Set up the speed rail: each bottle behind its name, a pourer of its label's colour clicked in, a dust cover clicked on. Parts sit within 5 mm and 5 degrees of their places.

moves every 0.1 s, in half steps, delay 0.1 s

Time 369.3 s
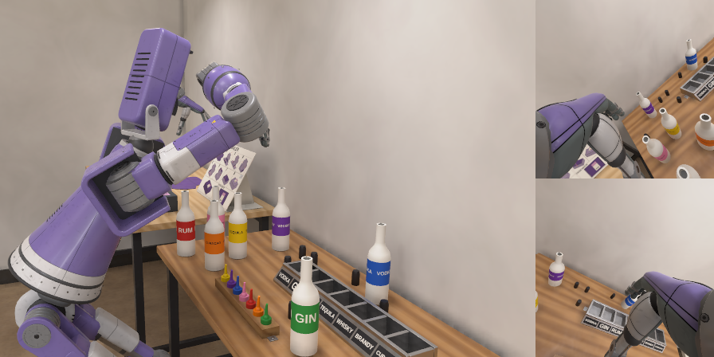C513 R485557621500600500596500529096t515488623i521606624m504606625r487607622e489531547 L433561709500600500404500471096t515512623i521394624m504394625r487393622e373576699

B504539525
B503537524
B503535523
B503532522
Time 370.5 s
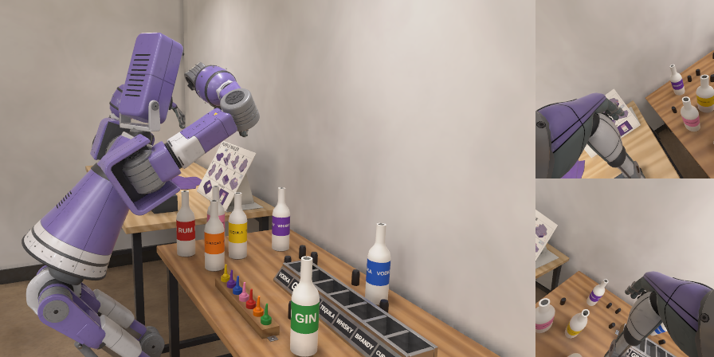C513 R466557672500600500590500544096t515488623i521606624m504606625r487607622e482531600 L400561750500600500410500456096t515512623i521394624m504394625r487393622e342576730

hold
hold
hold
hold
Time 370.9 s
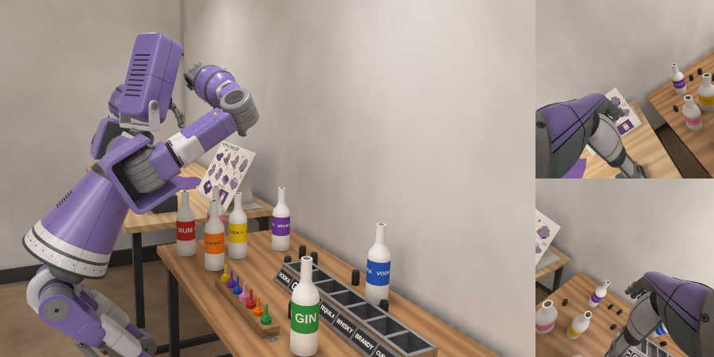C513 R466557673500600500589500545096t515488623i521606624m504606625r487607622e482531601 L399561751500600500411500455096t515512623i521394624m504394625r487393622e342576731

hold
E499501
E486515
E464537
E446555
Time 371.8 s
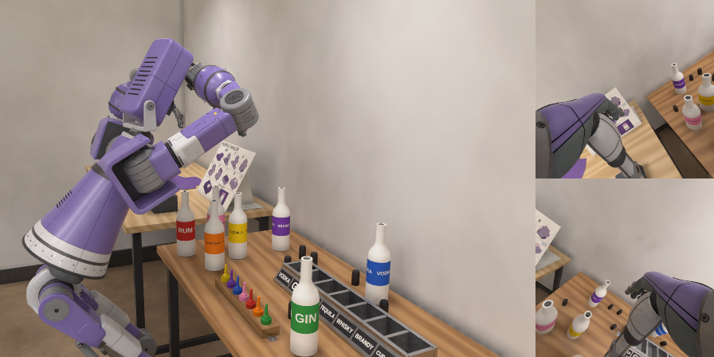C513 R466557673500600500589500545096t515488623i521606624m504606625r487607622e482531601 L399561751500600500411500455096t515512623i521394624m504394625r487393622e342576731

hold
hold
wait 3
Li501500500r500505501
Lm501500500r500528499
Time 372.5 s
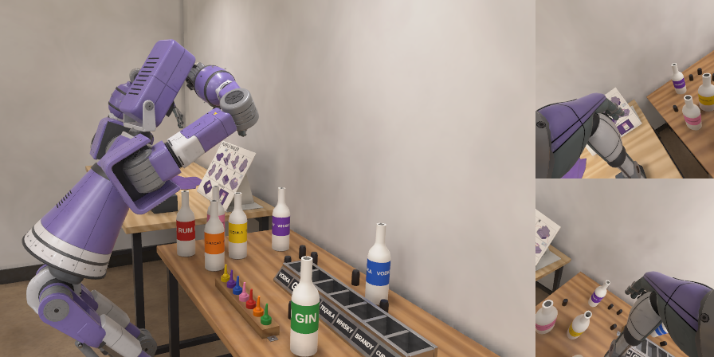C513 R466557673500600500589500545096t515488623i521606624m504606625r487607622e482531601 L399561751500600500411500455096t515512623i521394624m504394625r487394622e342576731

Li502500500m502500500r501560478
Lr502558452
Lr505533448
Lr502508471
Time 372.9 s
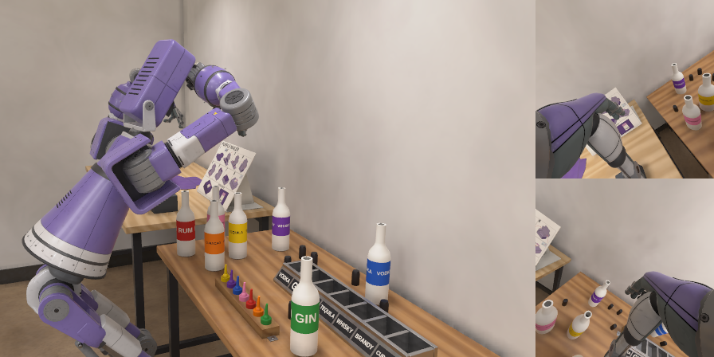C513 R466557673500600500589500545096t515488623i521606624m504606625r487607622e482531601 L399561751500600500411500455096t515512623i523395624m506394625r490458587e342576731

Lr500501491
Lr500500496
hold
Ri501500500r500495501
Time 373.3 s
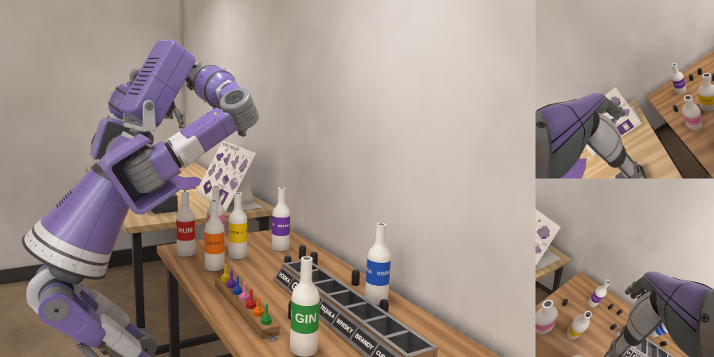C513 R466557673500600500589500545096t515488623i521606624m504606625r487607622e482531601 L399561751500600500411500455096t515512623i523394624m506394625r490460567e342576731

Rm501500500r500472499
Ri502500500m502500500r501440477
Rr502442452
Rr505468452
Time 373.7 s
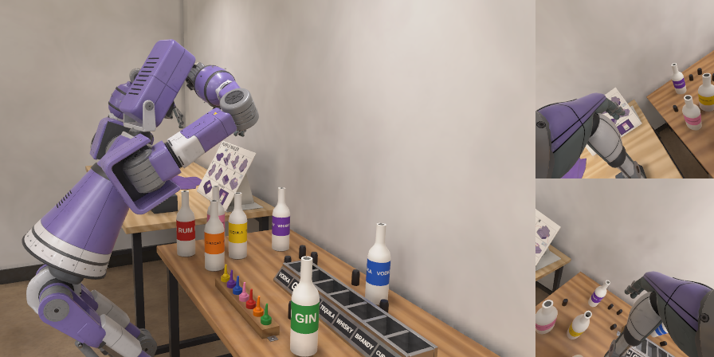C513 R466557673500600500589500545096t515488623i523605624m505606625r485558610e482531601 L399561751500600500411500455096t515512623i523394624m506394625r490460566e342576731

Rr502493468
hold
Rr500500495
R499504504500498500500t500504501i500493501m500496500
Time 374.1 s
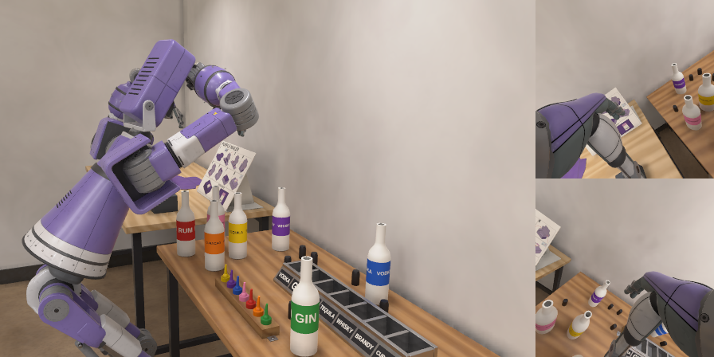C513 R466557673500600500589500545096t515488623i523606624m506606625r490540567e482531601 L399561751500600500411500455096t515512623i523394624m506394625r490460566e342576731

R496514512500494500500t500510501i500487501m500490500e497494498
R493528522500488500500t500511501i501486501m500488500e496494499
R488540534500482500500t500513500i501489500m500488500e500506510
R485552544500476500500t500512500i500489500m500488500e506526525
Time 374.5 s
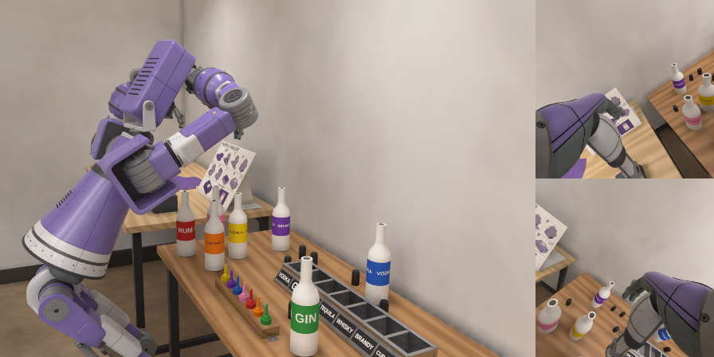C513 R464562677500600500586500552076t515500624i524590626m506594625r490541567e482531602 L399561751500600500411500455096t515512623i523394624m506394625r490460566e342576731

R482566558500470500500t500511500i500496500m500489500
R481578566500466500500t500506500i500496500m501495500
R478578569502464501500t500502500i500499500
R477580568502464501500t501514499i499492499m500494499r500500498
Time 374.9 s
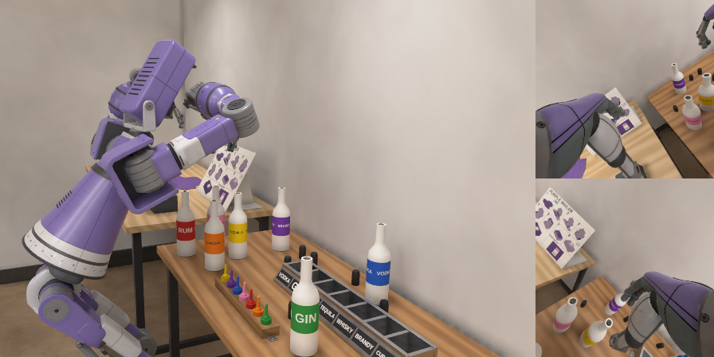C513 R460577690500600499571501570059t515510624i524583626m507585625r490541567e483540610 L399561751500600500411500455096t515512623i523394624m506394625r490460566e342576731

R478578567502464501500t500502500i500499500m500499500r500500499
R479578568501464498500t500499500m500499500e493540538
R479578568501464498500r500500501e487528536
R479576565502466501500e487534536
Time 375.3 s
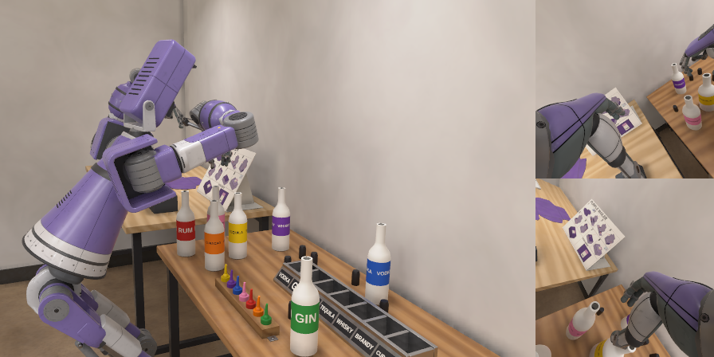C513 R456594705500600499550501586054t515513624i524582626m506582625r490540566e482548618 L399561751500600500411500455096t515512623i523394624m506394625r490460566e342576731

R482566558502470501500
R486554547503476500500
R491538534503482500500e494542523
R494526523502488501500
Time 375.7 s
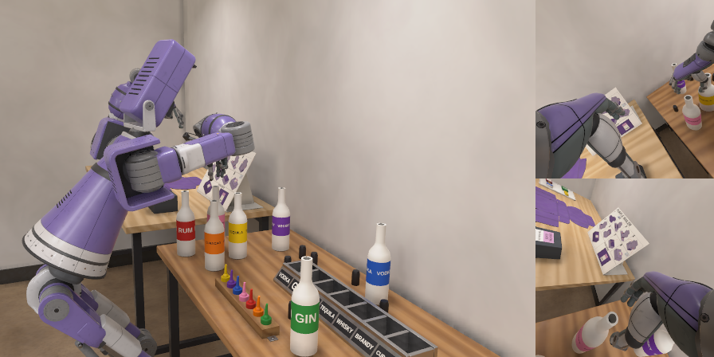C513 R453605714500600500535500594055t515512624i524582626m507582625r490541566e480555623 L399561751500600500411500455096t515512623i523394624m506394625r490460566e342576731

R497512510
hold
hold
hold
hold
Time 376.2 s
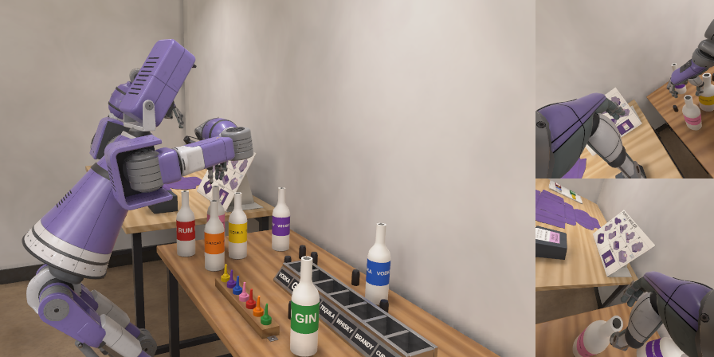C513 R452607716500600500532500595055t515512624i524582626m507582625r490541566e479559625 L399561751500600500411500455096t515512623i523394624m506394625r490460566e342576731

R501516498t500502500i500499500m500498500
R504534495t500506500i500495500m500495500
R504548495
R505554497t500505500i500495500m500495500
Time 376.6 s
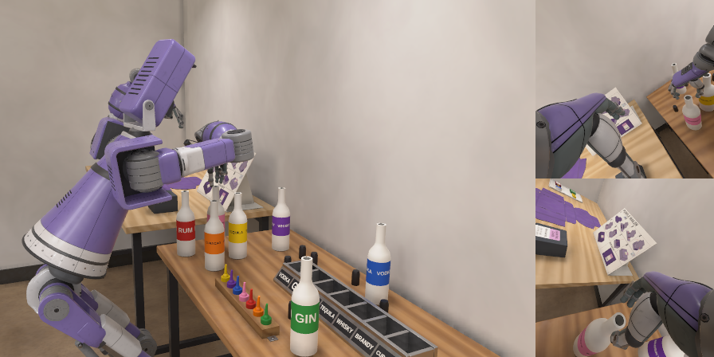C513 R453613715500600500532500595047t515516624i524579626m506578625r490541566e480562625 L399561751500600500411500455096t515512623i523394624m506394625r490460566e342576731

R501544498t500504500i500494500m500495500
R501532498m500495500e503528500
R500514500t500503500i500494500m500495500e502522501
Rt500504500i500494500m500495500
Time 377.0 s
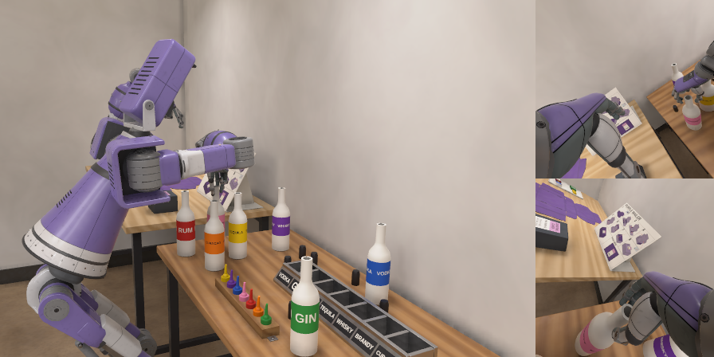C513 R453620715500600500532500595037t515520624i524572626m506572625r490541566e481567625 L399561751500600500411500455096t515512623i523394624m506394625r490460566e342576731

Ri500494500m500495500
Rt500504500i500494500m500495500
Rt499504500i500494500m500495500
Rt499504500i500494500m500495500
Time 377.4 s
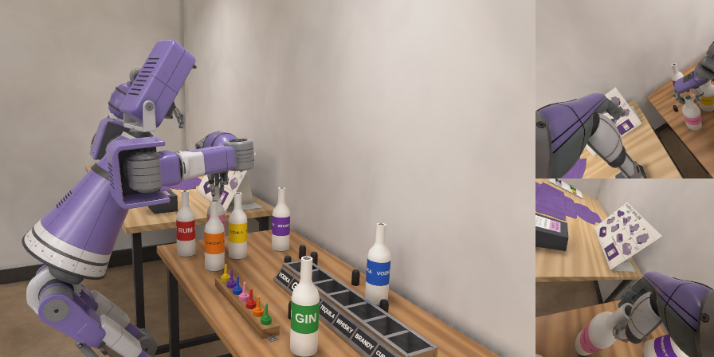C513 R453620715500600500532500595027t516524624i524566626m506567625r490541566e481567625 L399561751500600500411500455096t515512623i523394624m506394625r490460566e342576731

Rt500505500i500499500m500495500
Rt500500499m500495500
Rt500501500i500498499m500499500
Rt501508498i499492498m500497498r500500499
Rt501516496i499490497m500495497r500500497
Rt501516496m499494497
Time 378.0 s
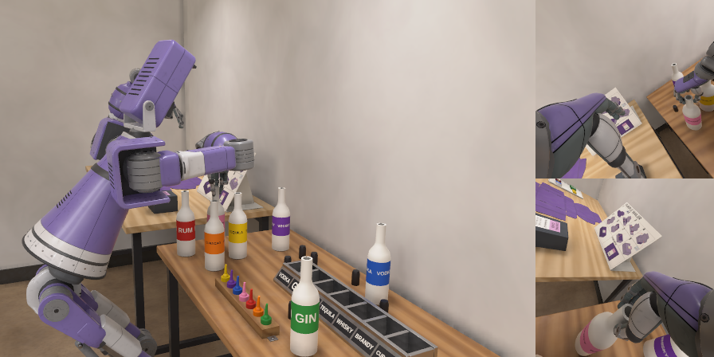C513 R453620715500600500532500595021t515526624i524562626m507562625r490541566e481567625 L399561751500600500411500455096t515512623i523394624m506394625r490460566e342576731

Rr500500497
R500490500i498492498r500500497
R500480500t502515496m500494498
R500470500t502516496i498491498r500500497
R500466500t502518495i498489497m500493497
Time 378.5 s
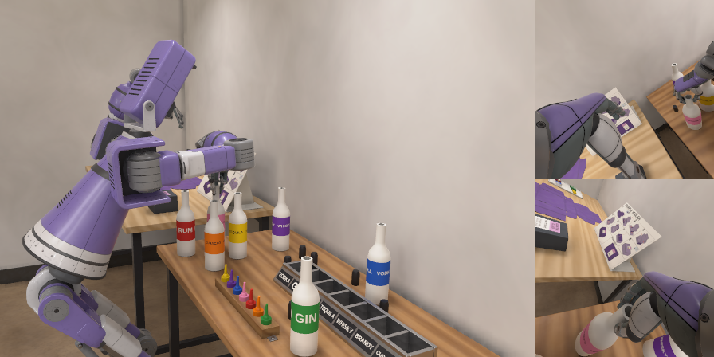C513 R453618715500600500532500595020t515527624i524563626m506562625r490541561e481566625 L399561751500600500411500455096t515512623i523394624m506394625r490460566e342576731

R511460499t502520494i498488496m500491496r500501497
R524456499r500501497
R541452497500502500500
R554450497498504499500r500501498
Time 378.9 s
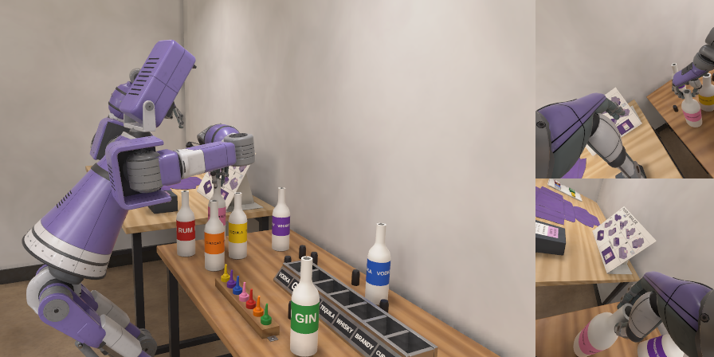C513 R455611715500600500532500595019t515527624i524562626m506562625r490541558e481563623 L399561751500600500411500455096t515512623i523394624m506394625r490460566e342576731

R568442495
R579432494500504500500e510462475
R585428493500506500500e506456477
R584428490501506498500e505462478
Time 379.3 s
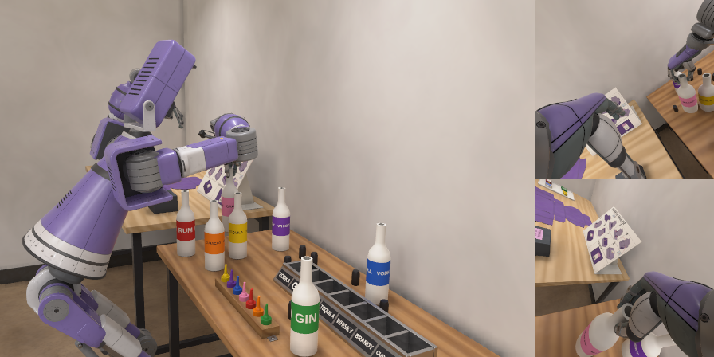C513 R469599714500600499534501594019t514527624i524562626m506562625r490542556e484557619 L399561751500600500411500455096t515512623i523394624m506394625r490460566e342576731

R579438481500506500500e508474473
R576442468500510500500e512476469
R571456452500514500500e519478454
R565472437501516498500
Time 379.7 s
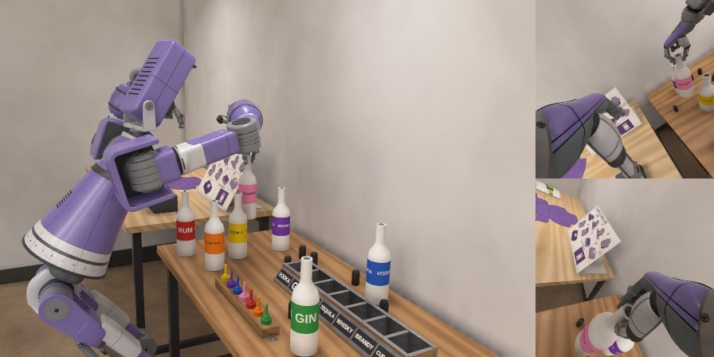C513 R486586710500600500539500592019t514527624i524562626m506562625r490542556e485550614 L399561751500600500411500455096t515512623i523394624m506394625r490460566e342576731

R558484421500520500500
R554492410500522500500e532500421
R553498401498524499500e530506417
R552498399500524500500
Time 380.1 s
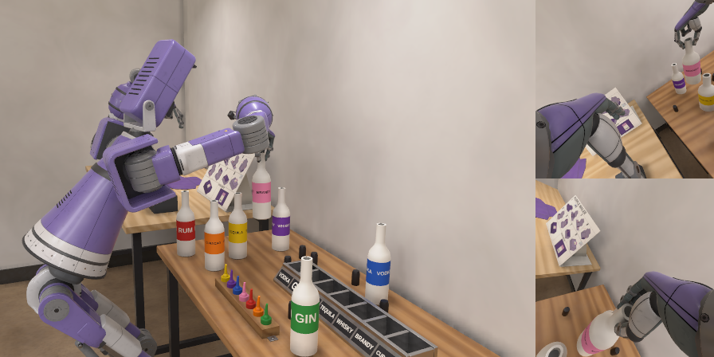C513 R499582695500600500551500586019t514527624i524562626m506562625r490542556e491549599 L399561751500600500411500455096t515512623i523394624m506394625r490460566e342576731

R553498401499524502500
R553498401499526502500
R553498401498526499500
R551498403498524499500
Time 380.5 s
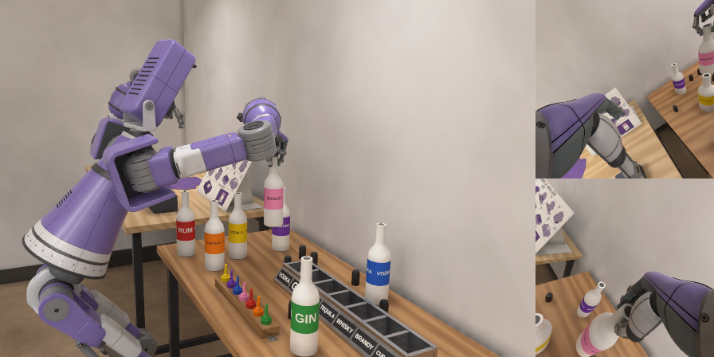C513 R511583671500600501568500574019t514527624i524562626m506562625r490542556e496551576 L399561751500600500411500455096t515512623i523394624m506394625r490460566e342576731

R551498400499524502500t504520494m499492497r500501500
R550498402499524502500
R551496403500524500500
R553496401498524499500
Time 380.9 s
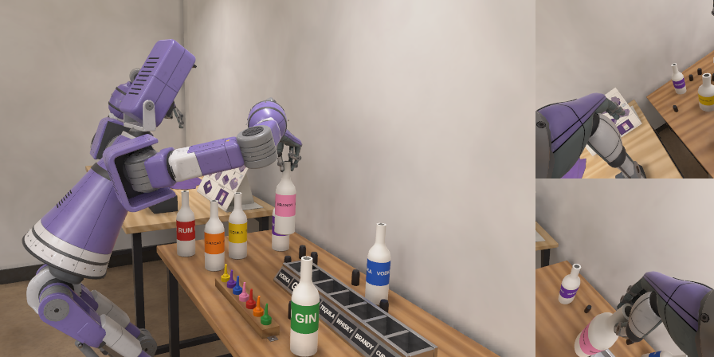C513 R522583650500600500579500561019t516527624i524562626m506561625r490543556e495553560 L399561751500600500411500455096t515512623i523394624m506394625r490460566e342576731

R553496401500524500500e482502429
R553498401500524500500
R553498401499524502500
R553498401497524500500t501520494
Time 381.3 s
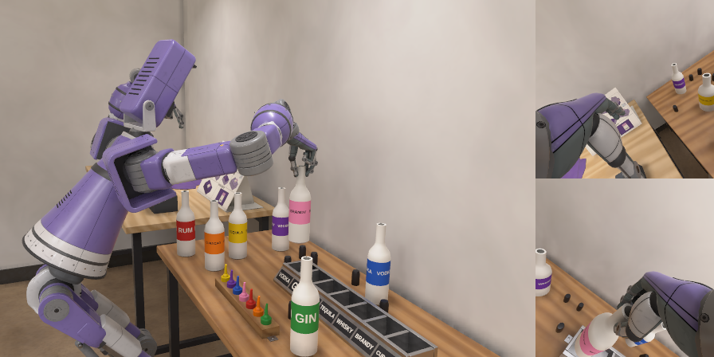C513 R533583630500600501589500546019t516527624i524562626m505561625r490543556e491554546 L399561751500600500411500455096t515512623i523394624m506394625r490460566e342576731

R551498403498524499500
R550498405500524500500
R551500400500524500500
R550506405498524499500
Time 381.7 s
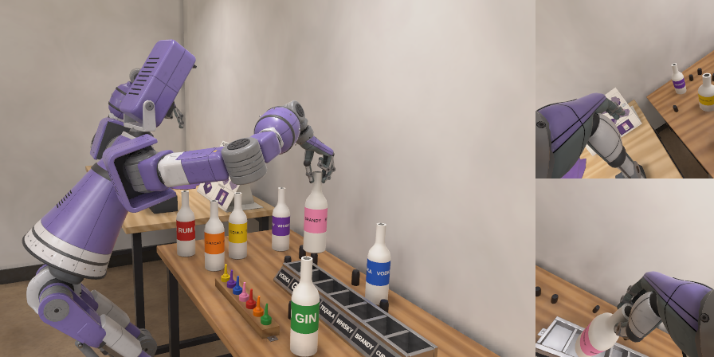C513 R544583609500600500596500530019t515527624i524562626m505561625r490543556e487557536 L399561751500600500411500455096t515512623i523394624m506394625r490460566e342576731

R551512403498526499500
R550516405500524500500e482508471
R550520405500524500500e484506475
R550522405500524500500
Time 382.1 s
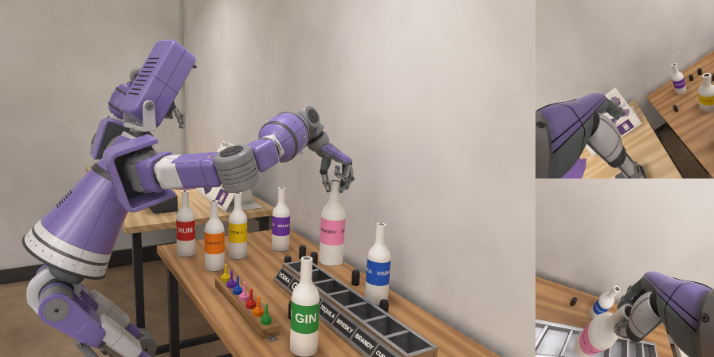C513 R555586589500600500599500512019t515527624i524562626m505561625r490543556e483560529 L399561751500600500411500455096t515512623i523394624m506394625r490460566e342576731

R550526405498524499500
R550528405498526499500
R549528409500526500500
R549528406500524500500
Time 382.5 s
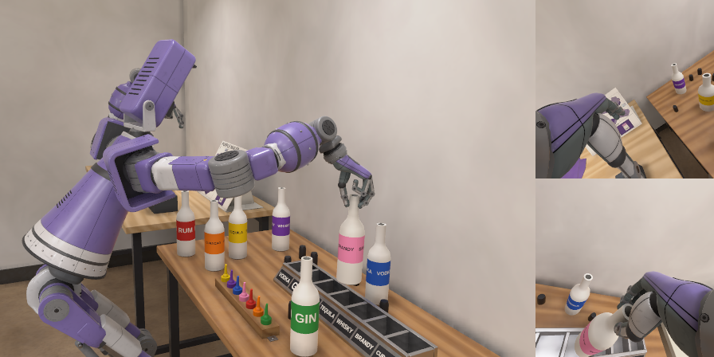C513 R564591571500600500600500496019t515527624i524562626m505561625r490543556e482562527 L399561751500600500411500455096t515512623i523394624m506394625r490460566e342576731

R549526406498524499500
R548526408498524499500
R542522421500520497500
R537518435500518497500
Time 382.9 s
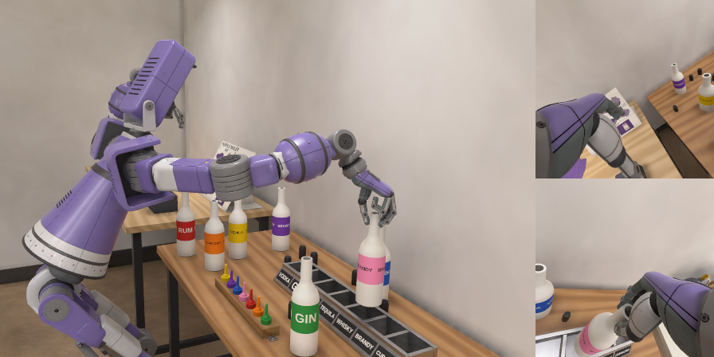C513 R576598549499600500597501477019t515527624i524562626m505561625r490543556e483565528 L399561751500600500411500455096t515512623i523394624m506394625r490460566e342576731

R526512454498514499500
R519508466500510500500
R511502483
hold
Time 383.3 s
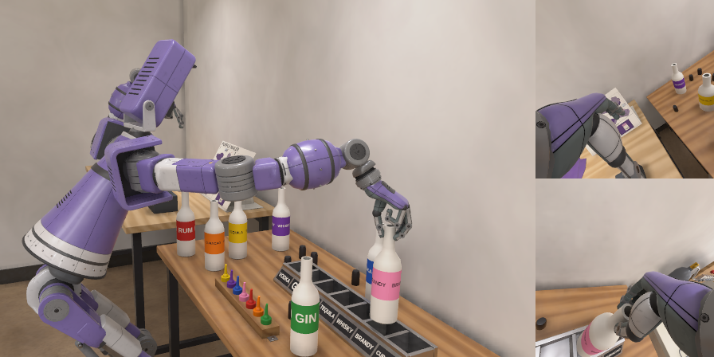C513 R581601539500600500595500468019t515527624i524562626m505561625r490543556e485565531 L399561751500600500411500455096t515512623i523394624m506394625r490460566e342576731

hold
hold
R500500497i497488496m501493497
R499504494
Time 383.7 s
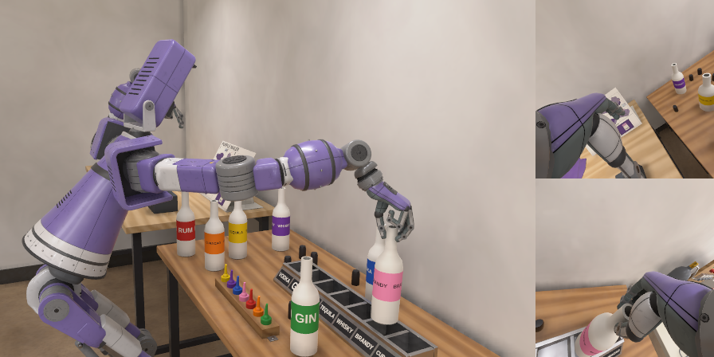C513 R581601539500600500595500468019t515527624i524562626m505561625r490543556e485565531 L399561751500600500411500455096t515512623i523394624m506394625r490460566e342576731

R499508494
R498512496
R500518497
R498520496
